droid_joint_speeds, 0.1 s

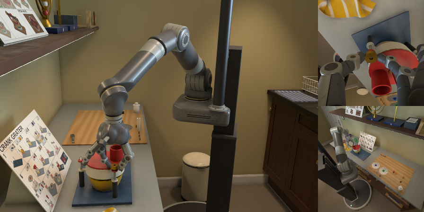R joints -79 49 -10 73 -17 75 52, 270 614 153, 4 -11 -99, 100 -5 4, 25, tips 0 -25 176, 30 107 170, 0 23 178, -30 114 166. Torso joints 790. Base. Camera -135 1534 672, 24 -93 -28, -96 -26 3

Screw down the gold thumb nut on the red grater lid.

[-0.01, 0.00, 0.00, 0.00, -0.01, 0.00, 0.01, 0.94, 0.000, 0.020, 0.000, 0.000, -0.014, 0.002, 0.000, -0.037, -0.011, 0.000, -0.016, 0.020, 0.000, 0.000, 0.000, 0.00]
